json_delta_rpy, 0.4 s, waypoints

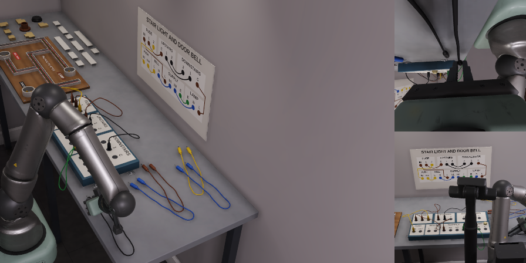R 260 -108 41, -9 80 -59, -99 -11 0, 11. Base. Camera -151 -1177 1168, 49 64 -59, 83 -55 9

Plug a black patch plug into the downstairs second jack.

{"arm": {"position": {"x": 15.9, "y": 32.3, "z": 72.1}, "rotation": {"roll": -17.5, "pitch": -1.9, "yaw": 21.0}, "grip": 0.00}, "base": {"forward": 0.0, "left": -0.1, "turn_left": 0.0}}
